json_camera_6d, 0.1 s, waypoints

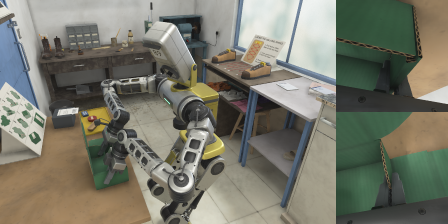R -327 194 1133, -53 83 18, -39 -43 82, 2. L -250 276 956, -44 86 24, 39 43 -82, 9. Base. Camera 1563, -1 -88 -48
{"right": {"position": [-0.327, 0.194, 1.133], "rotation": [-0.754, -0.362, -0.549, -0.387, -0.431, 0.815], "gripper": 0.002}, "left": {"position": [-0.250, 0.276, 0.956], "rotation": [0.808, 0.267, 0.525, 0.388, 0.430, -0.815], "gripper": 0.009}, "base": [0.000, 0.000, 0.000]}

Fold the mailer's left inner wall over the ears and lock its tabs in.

{"right": {"position": [-0.327, 0.195, 1.133], "rotation": [-0.751, -0.360, -0.553, -0.391, -0.432, 0.813], "gripper": 0.000}, "left": {"position": [-0.251, 0.281, 0.960], "rotation": [0.810, 0.267, 0.523, 0.384, 0.433, -0.816], "gripper": 0.008}, "base": [0.000, 0.000, -0.001]}
